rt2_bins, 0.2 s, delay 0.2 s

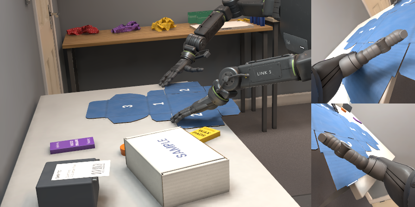R 493 -268 783, 5 12 -99, 88 46 10, 81, tips 102 1 26, 22 122 80, 11 127 87, -15 122 81, -32 104 71. L 522 217 783, 3 -12 -99, -86 50 -9, 81, tips 103 -2 27, 23 -120 81, 5 -131 83, -15 -121 81, -32 -103 71. Base. Camera 808 1506 1270, -11 -95 -29, -99 14 -7

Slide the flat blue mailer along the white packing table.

0 130 131 148 128 128 128 0 128 128 128 128 128 128 123 129 126 128 128 128 128 128 128 129 129 133 128 128 128 0 128 128 128 128 128 128 121 130 133 128 128 128 128 128 128 128 128 128
